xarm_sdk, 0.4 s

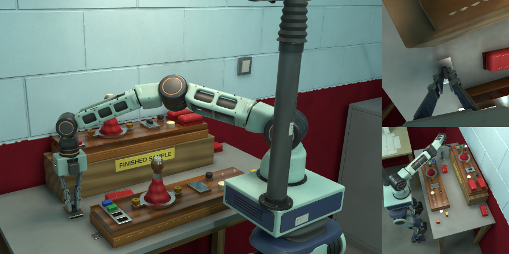R 498 480 34, 0 0 -100, -7 -100 0, 13. Base. Camera -780 907 751, 77 -55 -32, -57 -82 3
arm.set_servo_cartesian([498.4, 480.4, 34.3, 180.0, 0.2, -3.7])
arm.set_gripper_position(78)
base.move(0.0, 0.0, 0.0)

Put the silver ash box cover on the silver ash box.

arm.set_servo_cartesian([486.8, 446.8, 66.5, 179.9, 0.2, -3.2])
arm.set_gripper_position(48)
base.move(-0.1, 0.2, 0.0)
